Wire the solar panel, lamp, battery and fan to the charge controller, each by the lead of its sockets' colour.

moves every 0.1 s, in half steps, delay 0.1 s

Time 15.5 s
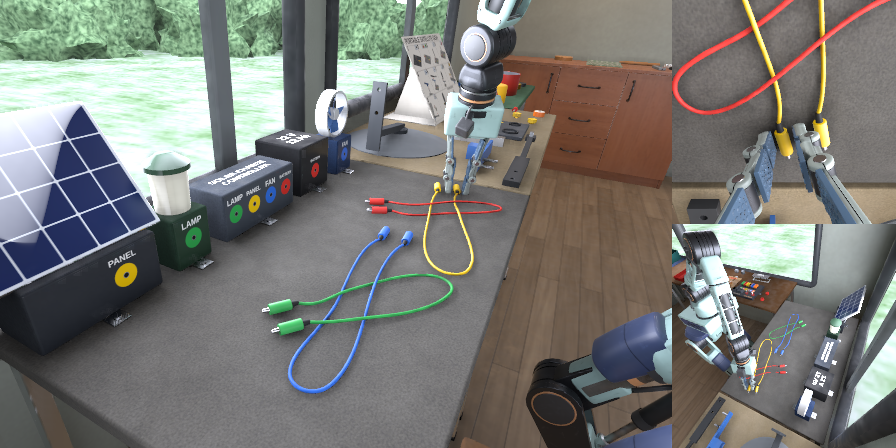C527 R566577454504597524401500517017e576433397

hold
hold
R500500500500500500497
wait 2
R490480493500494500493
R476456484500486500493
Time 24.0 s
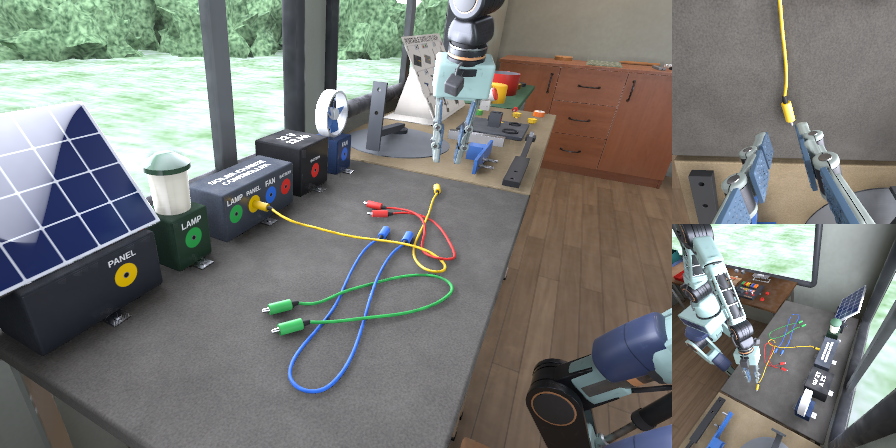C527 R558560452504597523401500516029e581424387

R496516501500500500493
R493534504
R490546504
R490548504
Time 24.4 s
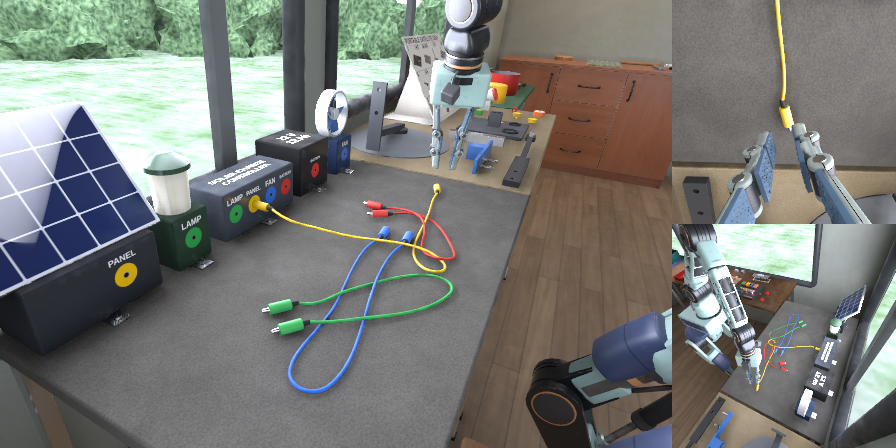C527 R557566453504597523401500516022e577428390

R494542503
R497538503
R500532500
R500528500
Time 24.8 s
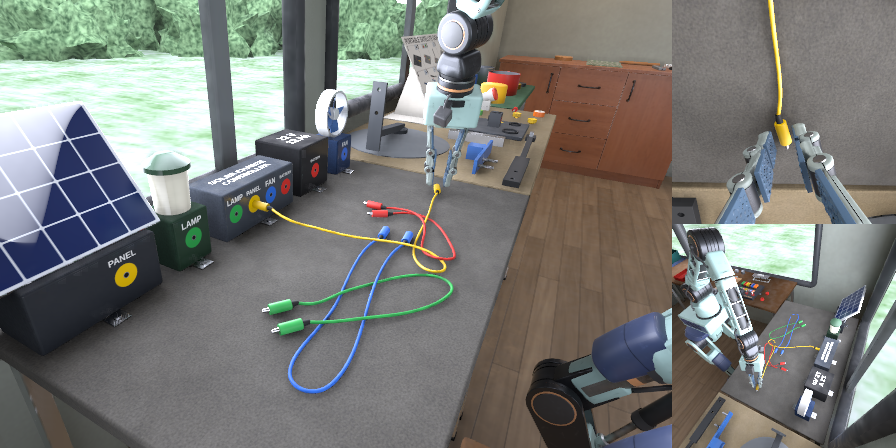C527 R556575454504597523401500516022e573433394

R499516499
R499506499
hold
R500500500501500499489
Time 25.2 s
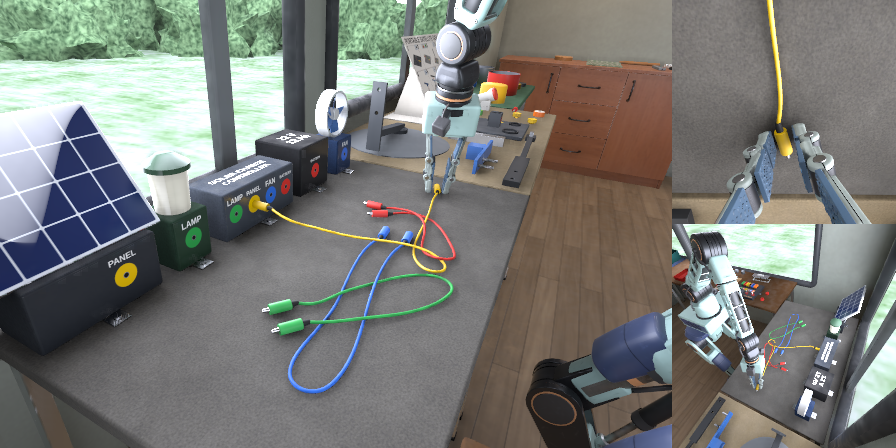C527 R556577453504597523401500516022e572435395

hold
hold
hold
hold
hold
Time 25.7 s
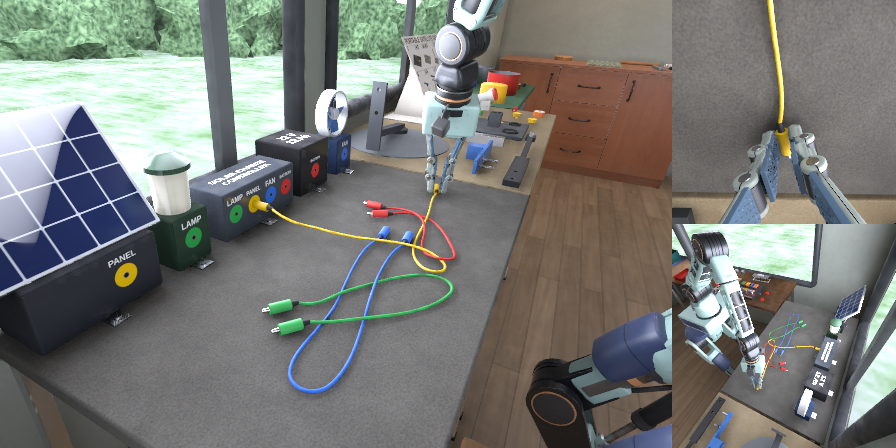C527 R555577453504597524401501516013e571435394

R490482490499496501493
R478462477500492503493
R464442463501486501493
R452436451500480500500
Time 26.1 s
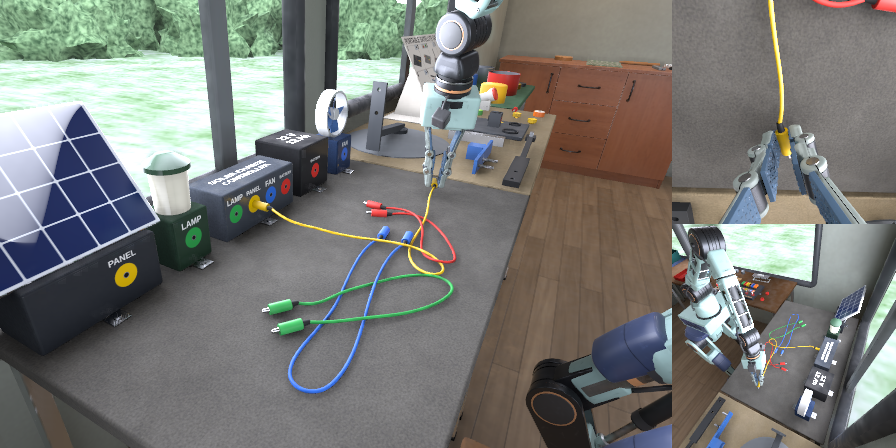C527 R551570449501597524400499510013e574430388

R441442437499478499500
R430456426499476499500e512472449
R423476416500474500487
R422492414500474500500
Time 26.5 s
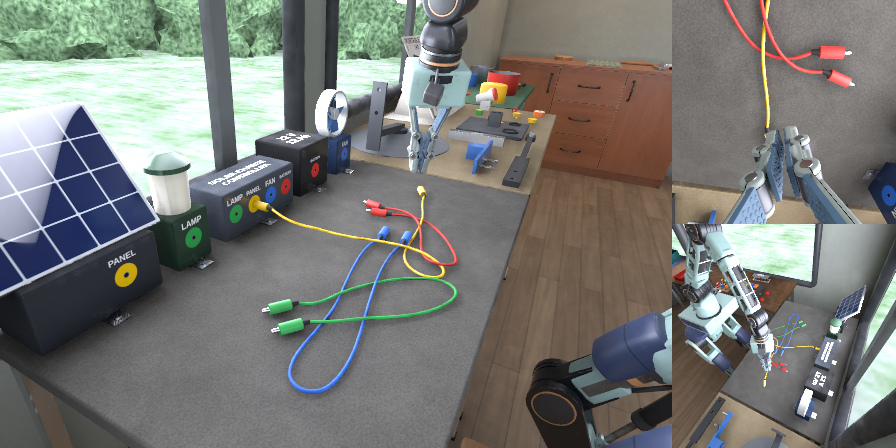C527 R537560433498597524400500492000e576424377

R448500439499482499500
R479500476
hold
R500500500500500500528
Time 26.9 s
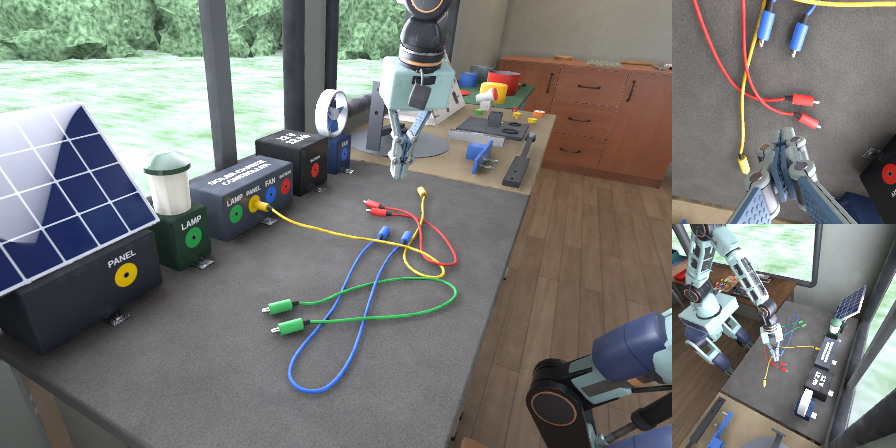C527 R530560425497597524401500484000e574424373

R507500510
R520498526500504500500
R535496544499506501500
R546496558499508501500
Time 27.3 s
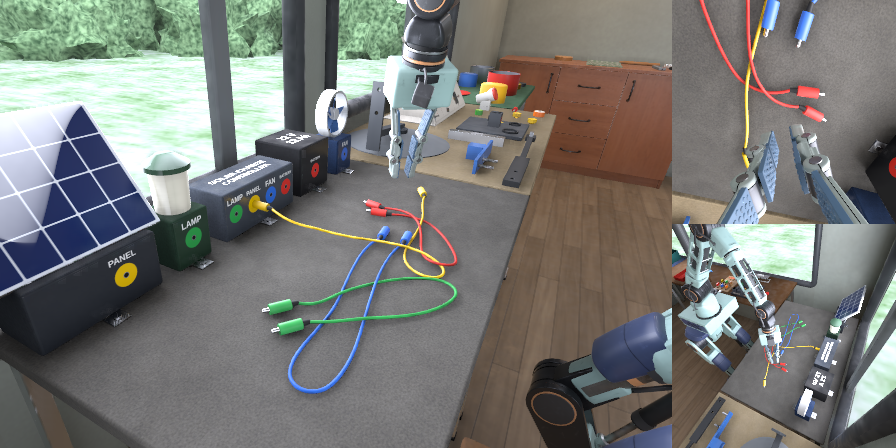C527 R533559429497597524401501485023e575424374

R552498567500508500500
R552500567501508501500
R543502556500508500500
R531504540500506500500
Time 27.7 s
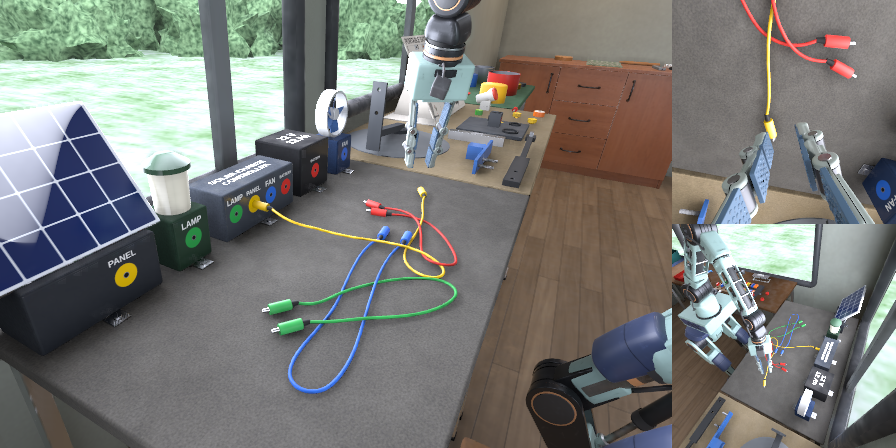C527 R545559444498597524400500492028e580424384

R518504524
hold
hold
hold
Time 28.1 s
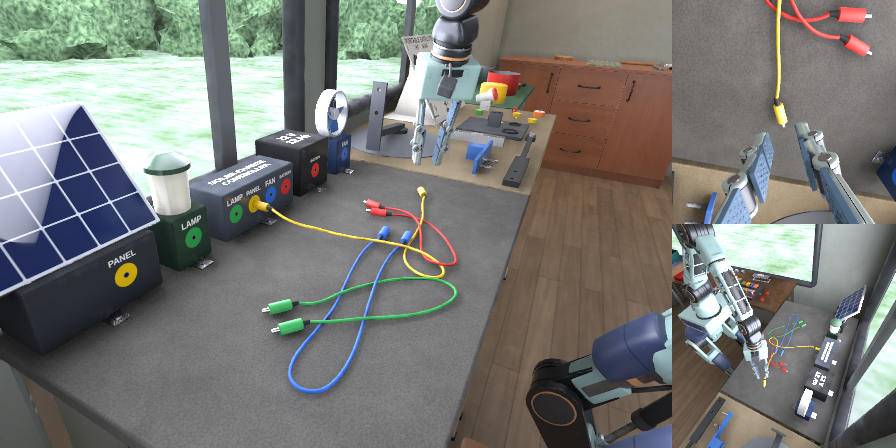C527 R547560447498597524400500493028e581424386

R500504500501500499494
R501518501501502499500
R500534503
R501546504500502500500
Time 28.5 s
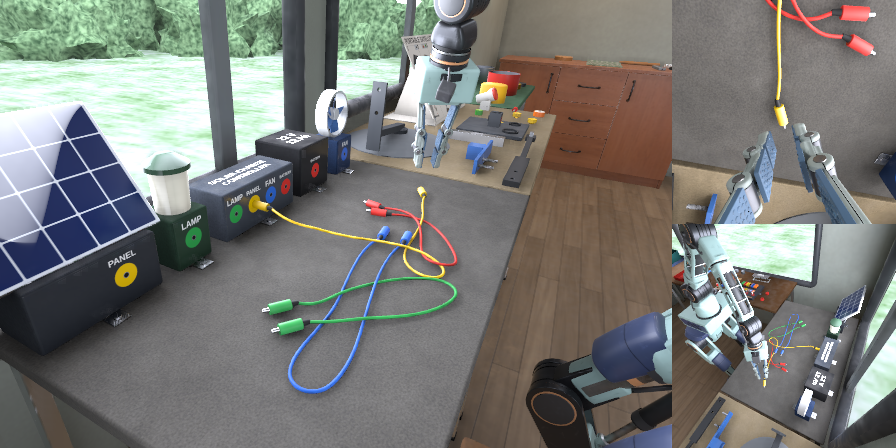C527 R547563448499597525400500494022e578426387

R501550504500502500500
R500544503
R499538501
R500532500
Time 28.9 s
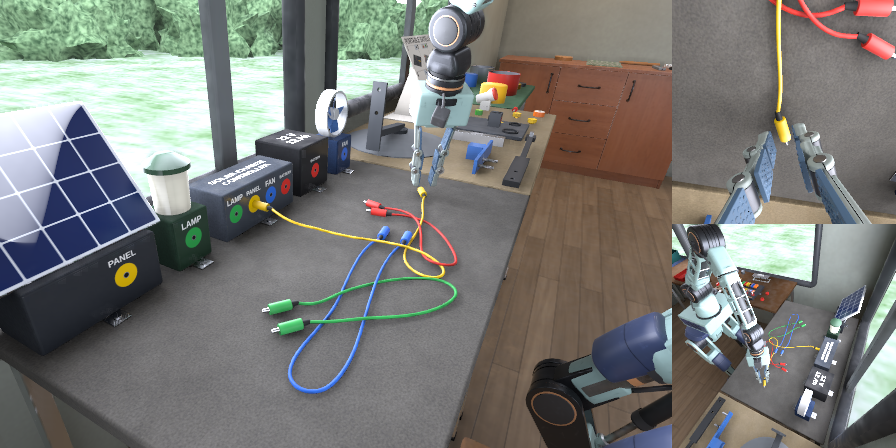C527 R547573448499597525400501495022e573432391

R500528500
R500516500
hold
hold
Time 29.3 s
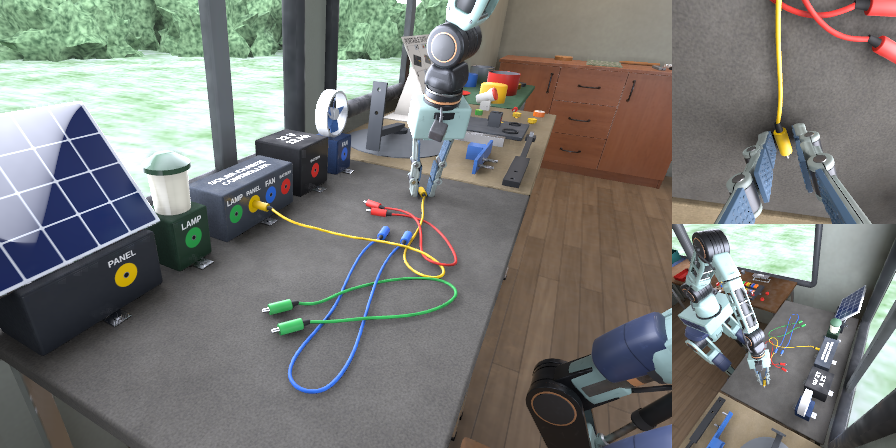C527 R547577448499597525400500495022e571434392

R501500501500500500489
hold
R500500500
hold
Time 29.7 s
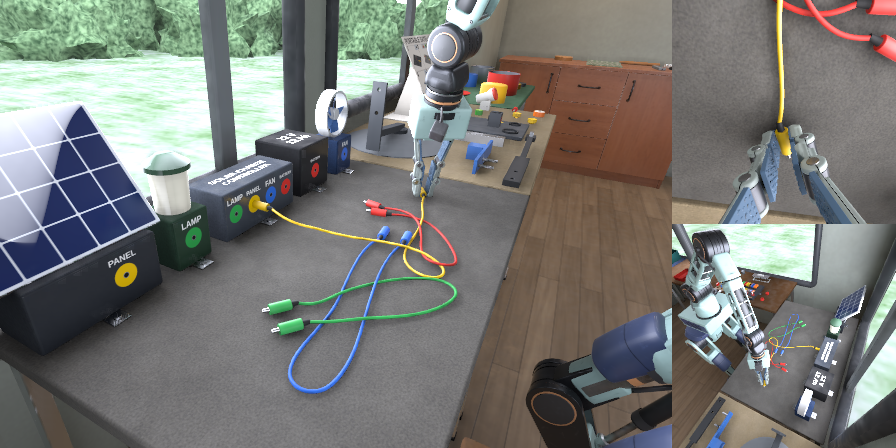C527 R547577449499597525400500495013e571434392

hold
R500500500500500500497
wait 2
R489482489500496500493
R478460477500492500493
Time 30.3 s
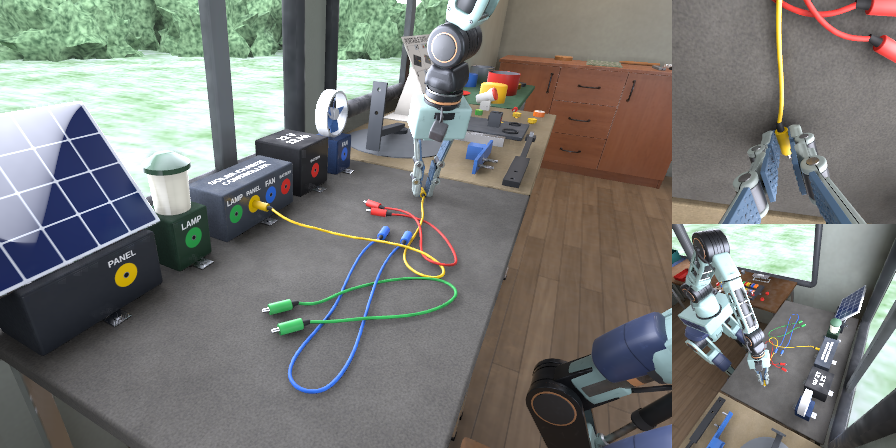C527 R546576448499597525400500494013e571433391

R465440461500488500494
R452434449500482500500
R438442434500478500500
R429458421499478499500
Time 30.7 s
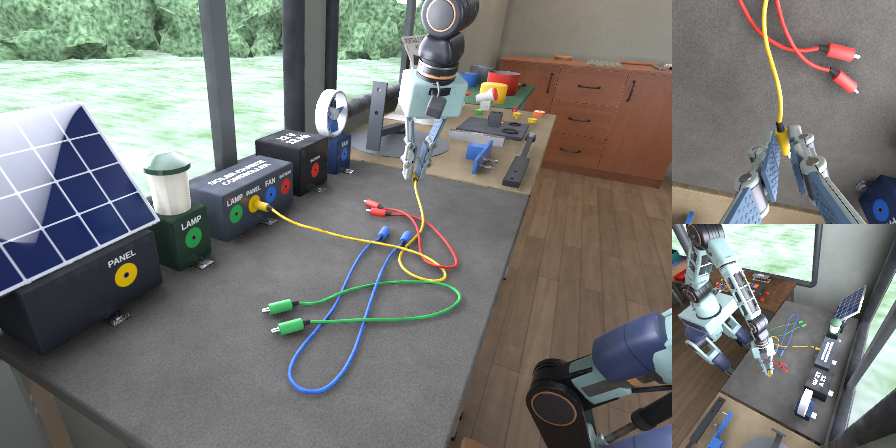C527 R537563437495597525402500481012e575425380

R425480411499478499500
R420494404499476501500
R420500404499476501500
R420502407500476500500
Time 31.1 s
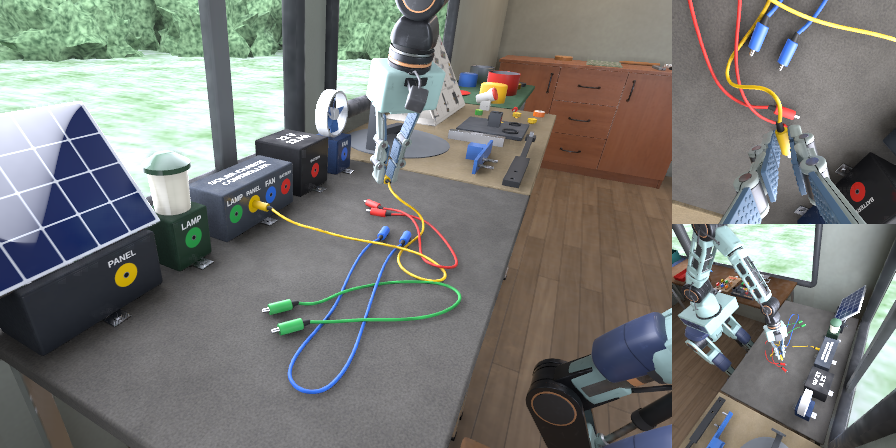C527 R520560416492597523407500464012e572425369

R420502407500476500500
R420500404499476501500e479512470
R420500404499476501500e479514473
R420500407499476501500
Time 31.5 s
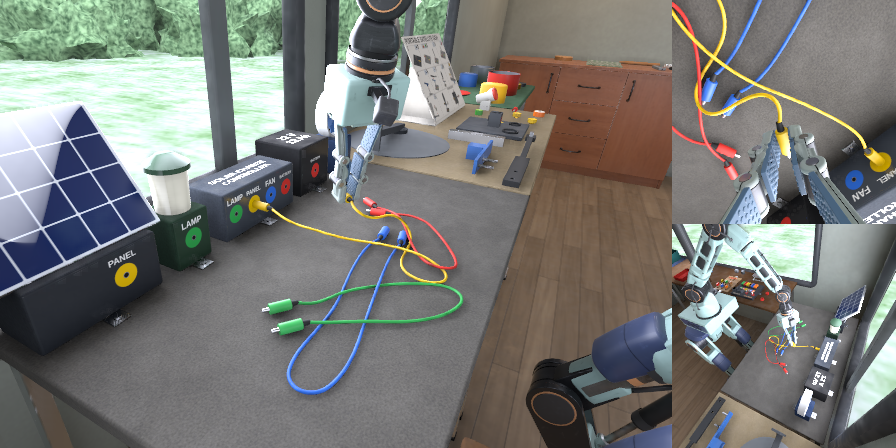C527 R503560396488597521415501448012e567428361

R422500406499476501500
R420500404499476501500
R422500406500478500500
R420500404500478500500
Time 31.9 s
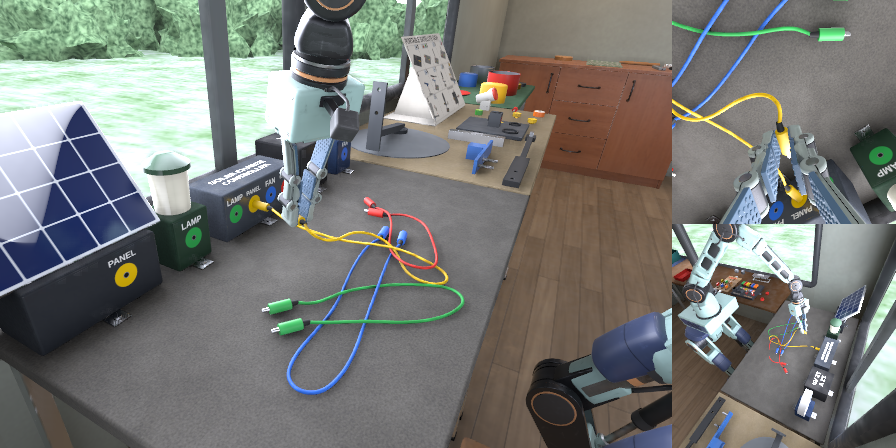C527 R486560375485597518425501434012e560433354

R420500404499476501500
R420502404499476501500
R419502409499476501500
R418506410500476503500
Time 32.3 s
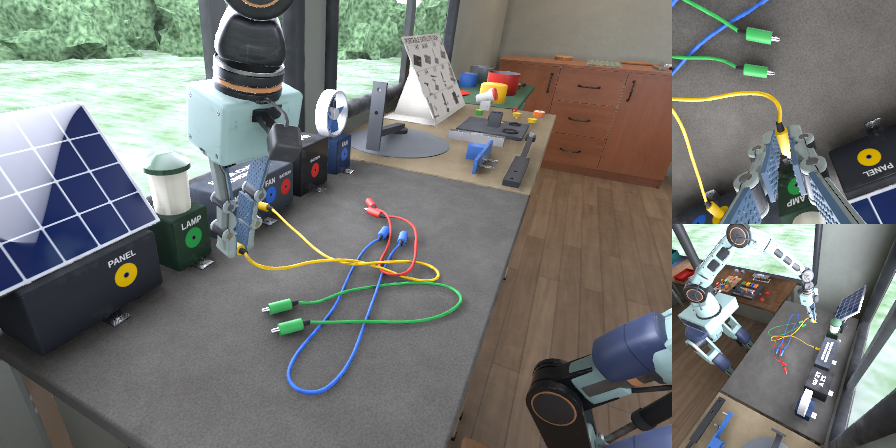C527 R468560354482597515438501422012e553443348

R421518437500478503500
R425532461499478501500
R442538492499484501500
R460532511499490501500
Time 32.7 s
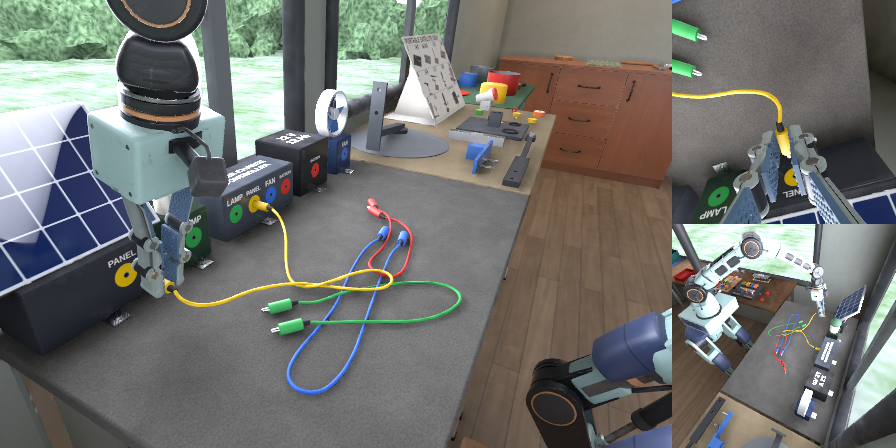C527 R453566345480597512450501413012e544458346

R480518511
hold
hold
hold
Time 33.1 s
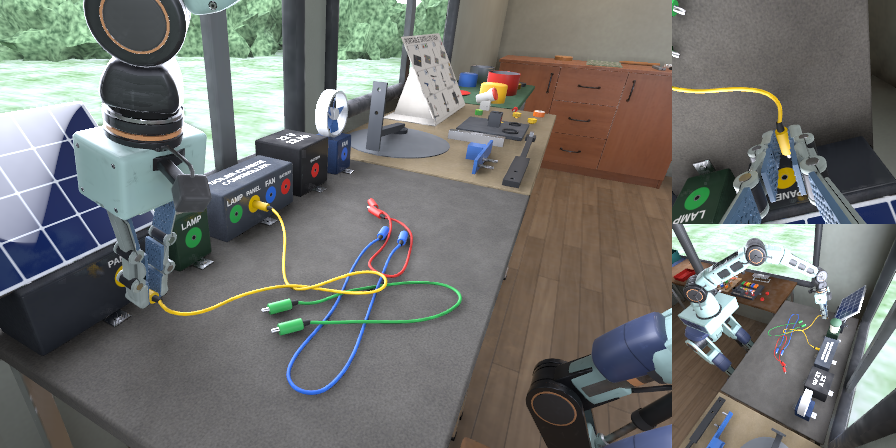C527 R451568346479597511452500412012e542461347

hold
hold
R494498514
R488498525501500501500
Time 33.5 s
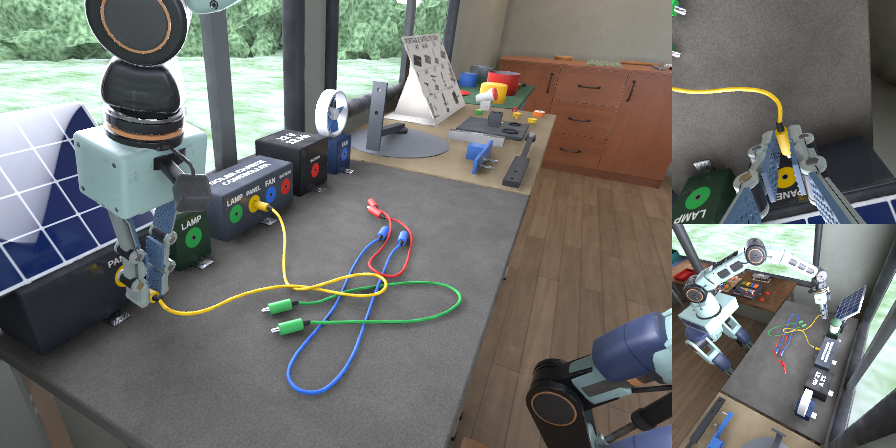C527 R450568347479597511452500412012e542461348

R487500527
R487500518
R487500513
R487500510
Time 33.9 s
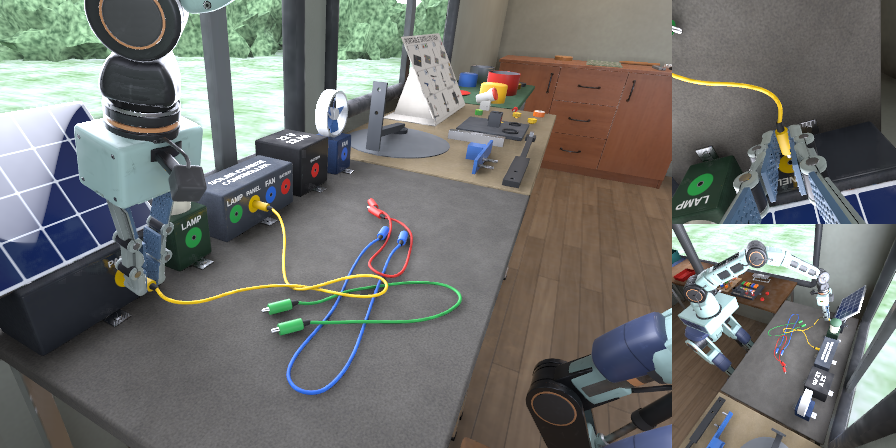C527 R448568351479597512452500412012e542462349

R486500508
R484498510501500501500
R482498510501500504500
R479496512503500506500
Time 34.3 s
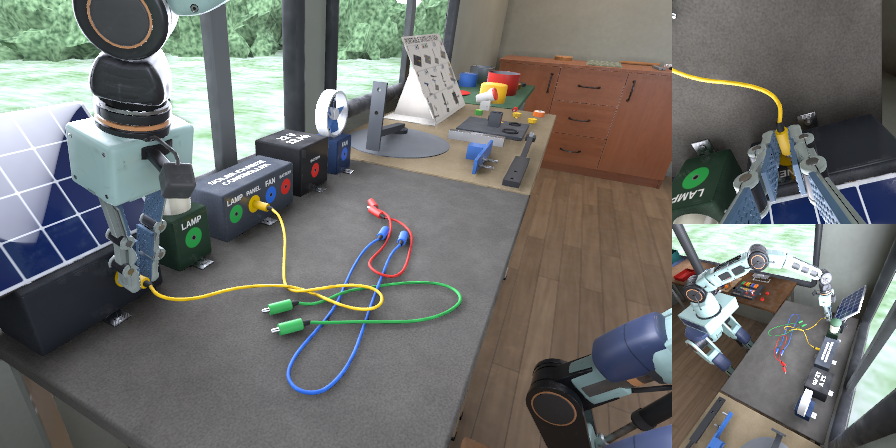C527 R445568352479597512452500412012e540466350

R474496517
R472494517503500506500
R476494515
R476494515
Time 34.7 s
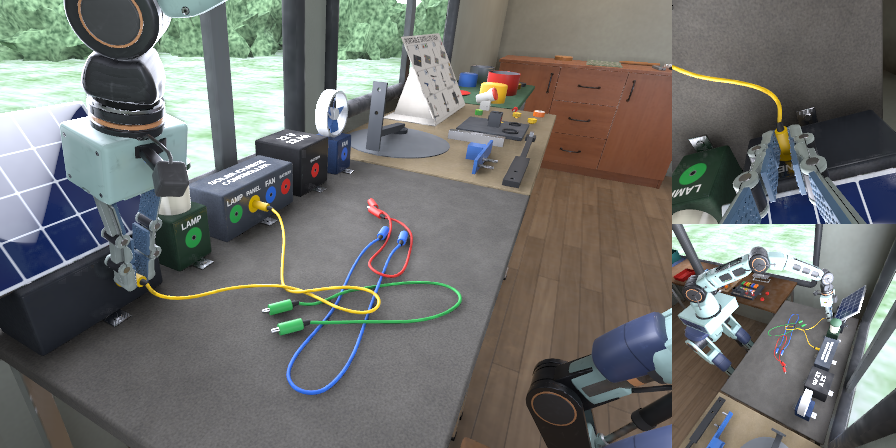C527 R444568353480597512452501412013e539469351

hold
hold
R487496507
R496498504503500506500
R500500500500500503500
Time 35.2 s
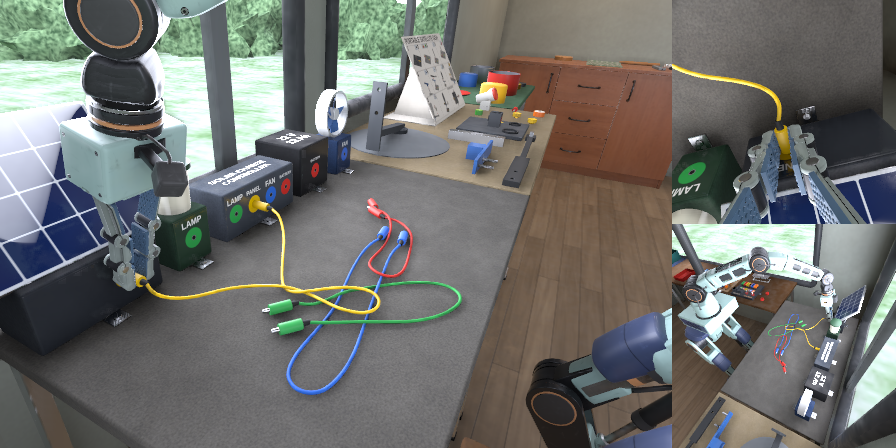C527 R444568353479597512452500412012e539468351

R504500499500500500500
hold
hold
R500500500500500500500
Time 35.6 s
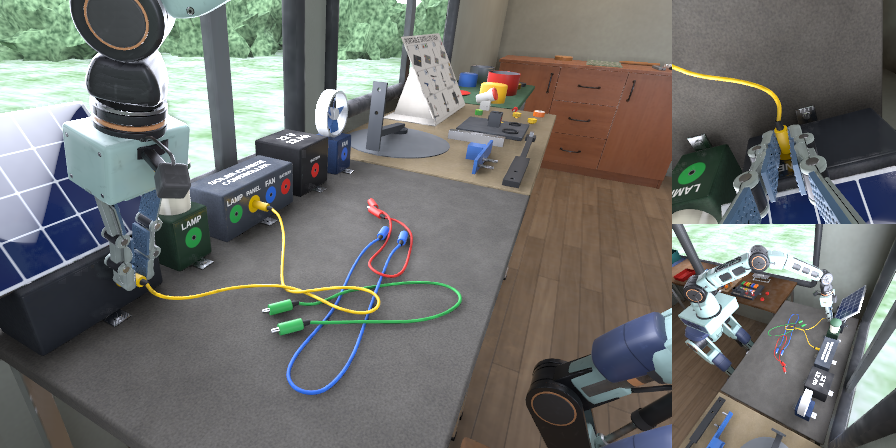C527 R444568353478597512452500412012e540467351

hold
hold
hold
R501500499500500500510
R501500499500500500507
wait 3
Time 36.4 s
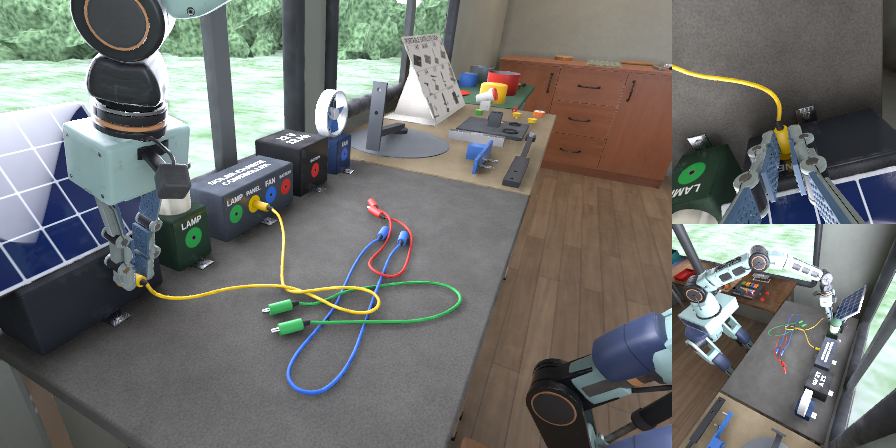C527 R444568353478597512452500412015e540467351

hold
R501492499500500500509
R511472494499500499500
R520460492499508499500
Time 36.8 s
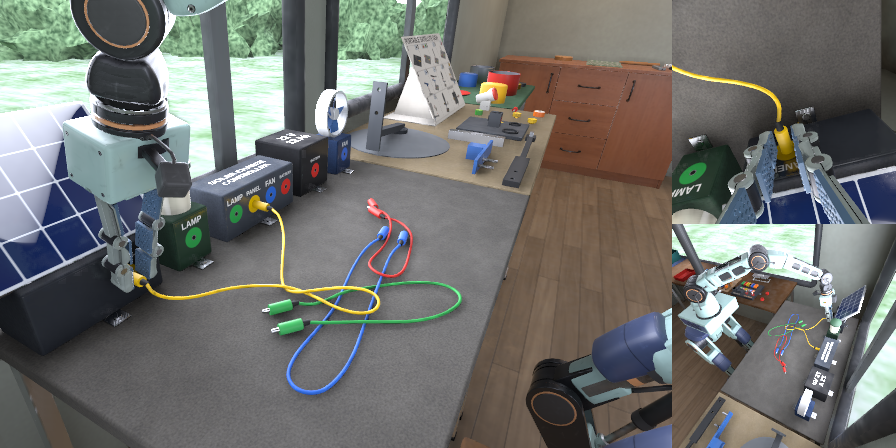C527 R445566352479597512452500412026e541465351

R530460493500526500500
R537474495500546500500
R542486498500566500500
R547494502501580499500
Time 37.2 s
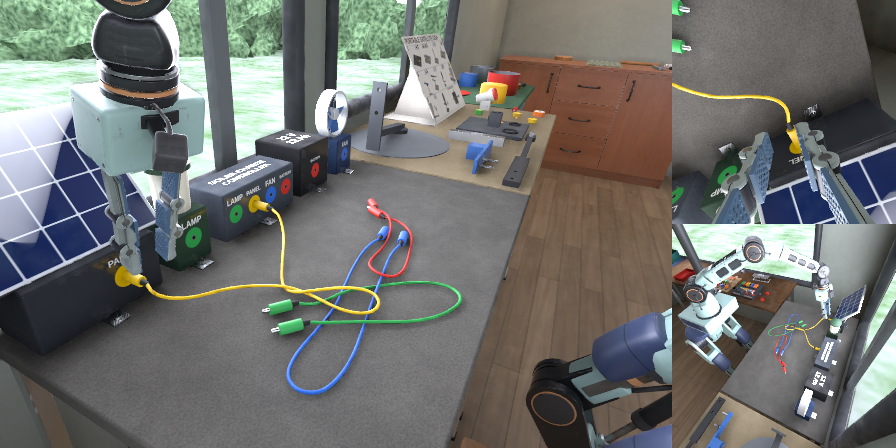C527 R451560351482597516432499427029e544458347

R549496502501586499500
R551496501500586500500
R551496501500584500500
R551496501500586500500
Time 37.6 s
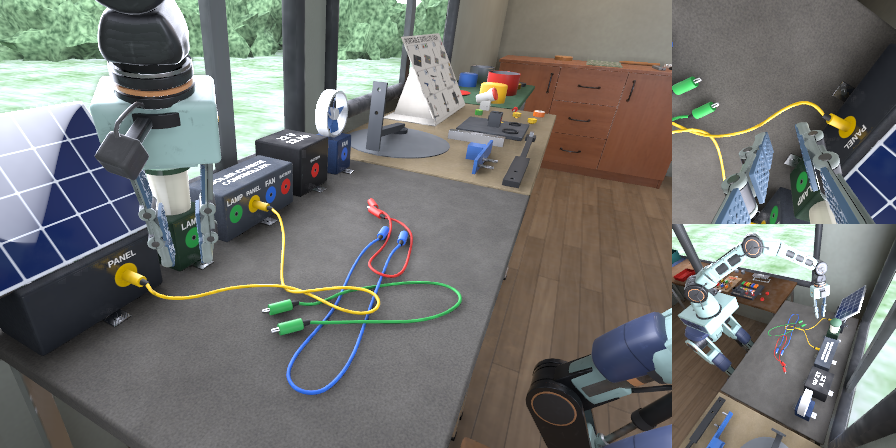C527 R463559352497597524401500489029e546457338

R552498499500586500500
R552498499500586500500
R550498499500584500500
R550502499500582500500
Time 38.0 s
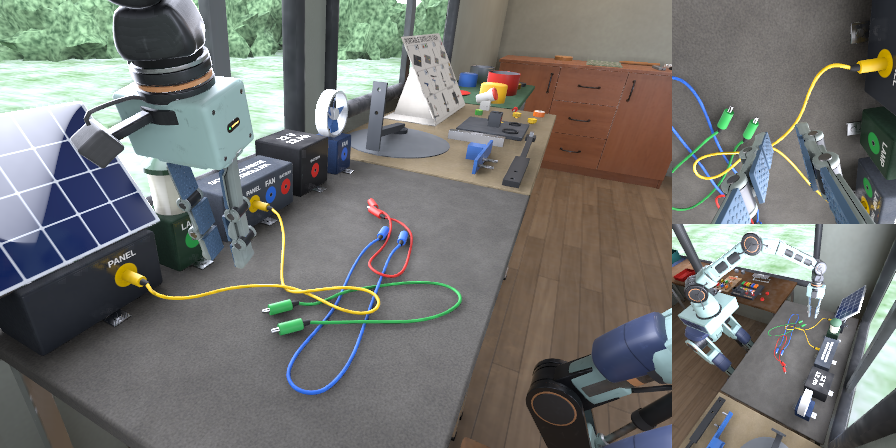C527 R474558351511597520414500551029e547456335

R547506499500576500500
R542506498500568500500
R531506498500550500500
R521504499499534499500
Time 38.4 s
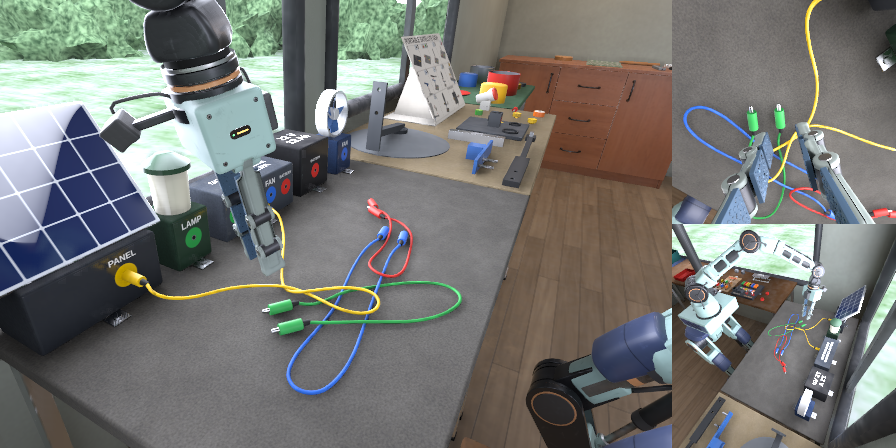C527 R483559351519597512448500586029e548454335

R510502502
hold
hold
R500500500503484500500
